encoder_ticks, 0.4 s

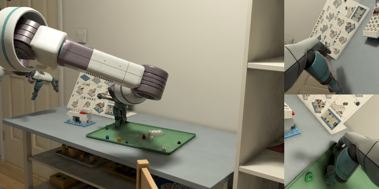R joints 74 66 -70 111 39 -49 48, 684 -315 2, 0 0 -100, 98 17 1, 26, tips 24 26 133, 25 90 134, 9 54 93. L joints 76 52 -67 129 12 -73 40, 679 148 142, 40 26 -88, -84 48 -24, 119, tips 22 14 152, 30 -130 154, 6 -130 154. Torso joints 432. Camera -1048 -1081 567, 92 34 -20, 35 -94 3
2887,2794,1255,3309,2494,1494,2591,26,24,26,133,25,90,134,9,54,93,2918,2639,1287,3517,2190,1212,2501,119,22,14,152,30,-130,154,6,-130,154,432

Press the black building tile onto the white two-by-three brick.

2888,2793,1254,3308,2495,1488,2588,23,24,29,133,25,87,136,8,55,93,2918,2638,1287,3517,2191,1212,2501,119,22,14,152,30,-130,154,6,-130,154,432
